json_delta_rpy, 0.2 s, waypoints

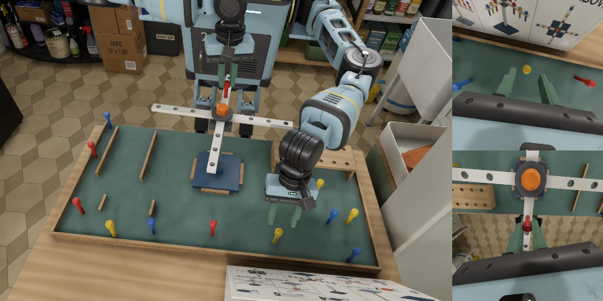R 393 9 1145, 0 1 -100, 25 -97 -1, 17. L 678 180 964, 27 -1 -96, -1 -100 0, 44. Base. Camera 1061 30 1630, -66 -1 -75, -8 99 7

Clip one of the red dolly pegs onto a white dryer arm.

{"right": {"position": {"x": 0.1, "y": 0.0, "z": -31.0}, "rotation": {"roll": -0.1, "pitch": 0.3, "yaw": 0.0}, "grip": 0.08}, "left": {"position": {"x": 3.7, "y": 0.4, "z": -16.0}, "rotation": {"roll": 0.1, "pitch": 0.7, "yaw": 0.5}}, "base": {"forward": 0.0, "left": -0.1, "turn_left": 0.0}}
